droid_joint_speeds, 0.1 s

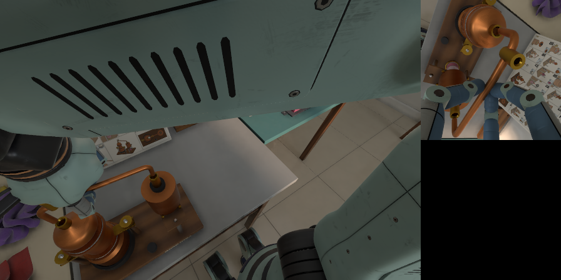R joints -57 -13 109 -22 64 64, 271 279 332, 31 11 -94, 95 -4 31, 5, tips 0 -17 147, 6 4 146, -6 4 145. Torso joints 184. Base. Camera 43 170 627, 53 -33 -78, -52 -85 0

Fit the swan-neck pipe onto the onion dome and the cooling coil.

[0.08, 0.14, -0.18, 0.14, 0.18, -0.15, 1.00, 0.000, 0.000, 0.000, 0.000, 0.000, 0.000, 0.000, 0.000, 0.000, 0.000, 0.000, 0.000, 0.00]
